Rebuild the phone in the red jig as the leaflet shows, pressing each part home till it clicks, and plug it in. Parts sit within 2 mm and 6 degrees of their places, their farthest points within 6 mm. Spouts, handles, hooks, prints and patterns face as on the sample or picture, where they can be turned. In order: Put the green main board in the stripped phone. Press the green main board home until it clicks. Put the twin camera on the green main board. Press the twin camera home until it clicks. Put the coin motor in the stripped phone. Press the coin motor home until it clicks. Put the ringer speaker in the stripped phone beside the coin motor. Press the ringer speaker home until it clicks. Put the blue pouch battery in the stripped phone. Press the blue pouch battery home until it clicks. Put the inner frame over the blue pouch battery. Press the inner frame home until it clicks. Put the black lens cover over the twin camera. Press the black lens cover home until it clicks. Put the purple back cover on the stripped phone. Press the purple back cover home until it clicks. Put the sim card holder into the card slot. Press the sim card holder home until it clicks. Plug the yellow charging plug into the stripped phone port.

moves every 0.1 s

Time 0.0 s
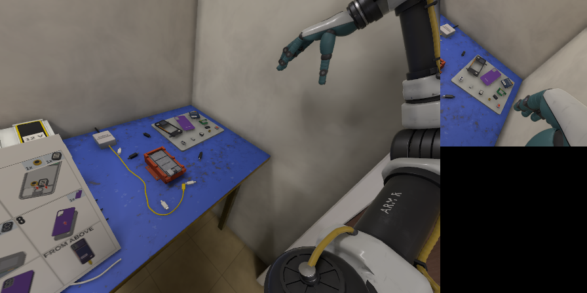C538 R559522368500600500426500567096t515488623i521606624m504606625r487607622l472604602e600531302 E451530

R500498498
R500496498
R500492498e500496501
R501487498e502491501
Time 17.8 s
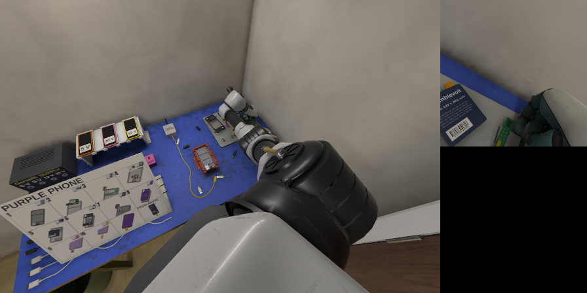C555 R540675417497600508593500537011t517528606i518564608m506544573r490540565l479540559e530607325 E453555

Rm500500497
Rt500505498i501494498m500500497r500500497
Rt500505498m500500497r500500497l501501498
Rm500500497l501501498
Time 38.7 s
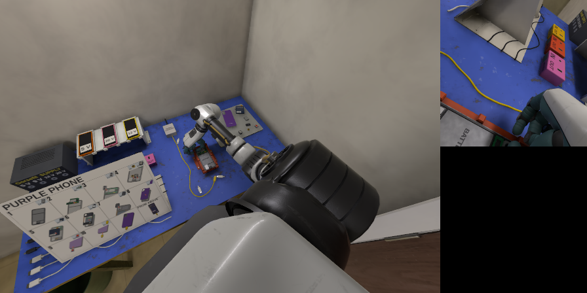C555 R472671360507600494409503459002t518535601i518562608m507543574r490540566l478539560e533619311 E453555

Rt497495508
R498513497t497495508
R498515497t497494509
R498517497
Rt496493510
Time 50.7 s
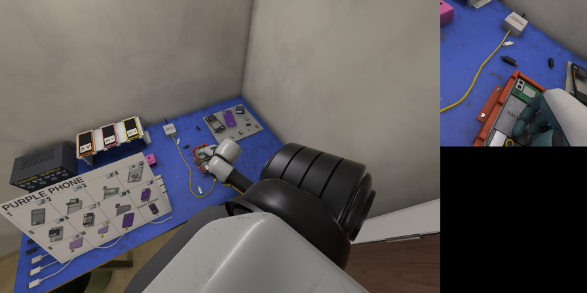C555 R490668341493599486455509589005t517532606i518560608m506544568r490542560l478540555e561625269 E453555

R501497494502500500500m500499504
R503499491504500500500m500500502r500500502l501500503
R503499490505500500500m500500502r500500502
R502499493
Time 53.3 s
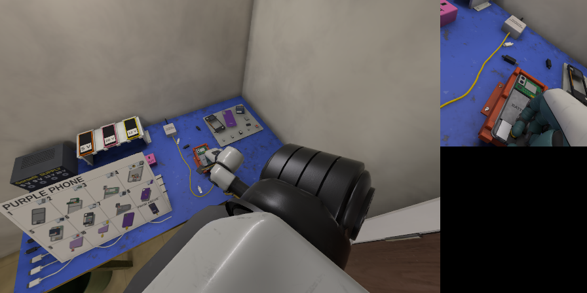C555 R491669338492599493455503589003t518534606i518560609m507543574r490540566l479539559e561625263 E453555

R499489500
R499490500i499504500
R499491499i501494495
R499494499i502491494
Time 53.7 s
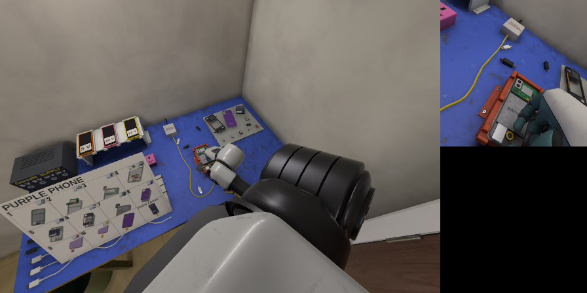C555 R492665338493599492455504589008t518533606i516569613m507543574r490540566l479539559e562624263 E453555

Ri502492495
hold
hold
hold
R499494502t500495500i499505499
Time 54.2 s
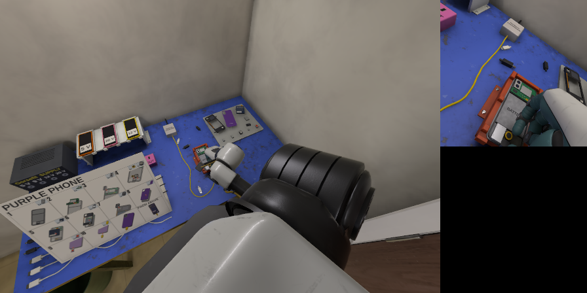C555 R492665338493599491455504589004t518533606i518561608m507543574r490540566l479539559e562624263 E453555

R501490506
R504489516501499500500
R508492528501498500500i500502500
R513495540501497500500
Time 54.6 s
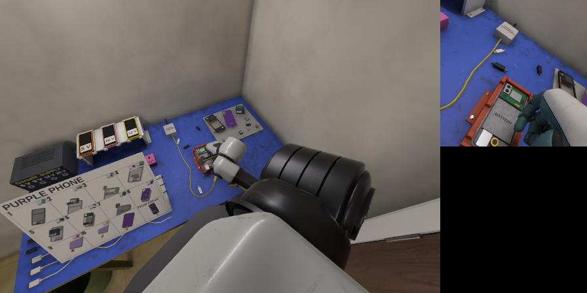C555 R494662344493599492454504589012t518528606i517566607m507543574r490540566l479539559e569621274 E453555

R515497547501497500500
R518498551501497500500
R519498552501496500500
R525498550501496500500
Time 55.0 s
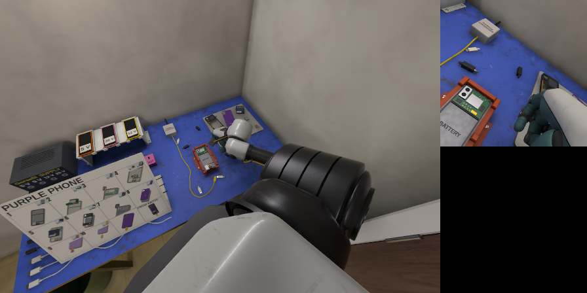C555 R501661363493599493449503586012t518528606i518566607m507543574r490540566l479539559e581605297 E453555

R530499546501496500500
R538499542502497500500
R541499538502497500500
R542501534502496500500
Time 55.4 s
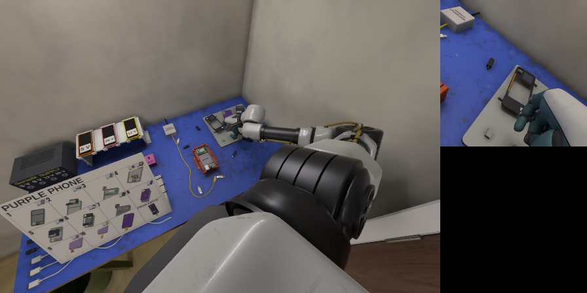C555 R515661381493600494445502584012t518528606i518566607m507543574r490540566l479539559e588584312 E453555

R539504531
R531512524501498500500
R520519516501498500500
R509519506
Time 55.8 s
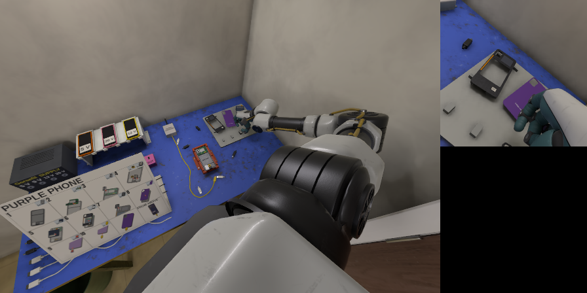C555 R527665391493600495442500582012t518528606i518566607m507543574r490540566l479539559e587582315 E453555

R502514501
R499507499
hold
hold
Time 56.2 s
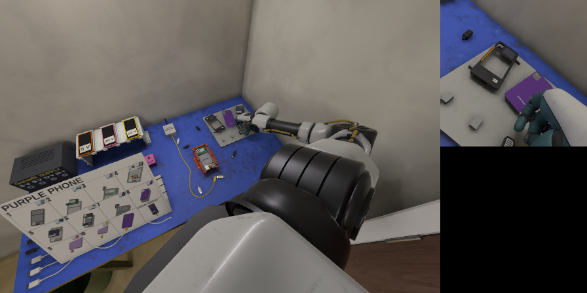C555 R529670392493600495441500581012t518528606i518566607m507543574r490540566l479539559e585588313 E453555

hold
hold
R499498498
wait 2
R499498498
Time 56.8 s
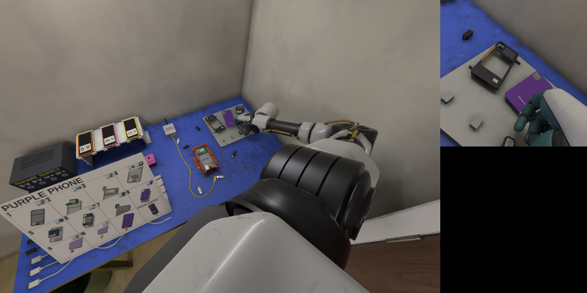C555 R529670392493600495442500581012t518528606i518566607m507543574r490540566l479539559e585588313 E453555

hold
hold
hold
R500502502
R501506503
